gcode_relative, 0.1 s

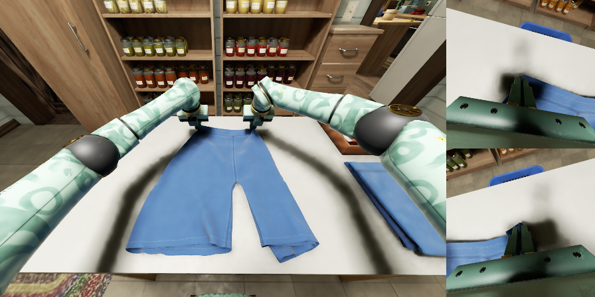R 729 -133 33, 41 0 -91, -1 -100 0, 6. L 729 110 32, 40 -2 -92, -1 -100 1, 3. Base. Head 0 46. Camera 201 0 432, 70 0 -72, 0 -100 0

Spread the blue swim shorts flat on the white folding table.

T1 G91 G1 X0.3 Y0.0 Z-0.3 A0.0 B0.0 C0.0 S4.4
T2 G91 G1 X0.0 Y0.0 Z0.0 A0.0 B0.0 C0.0 S0.0
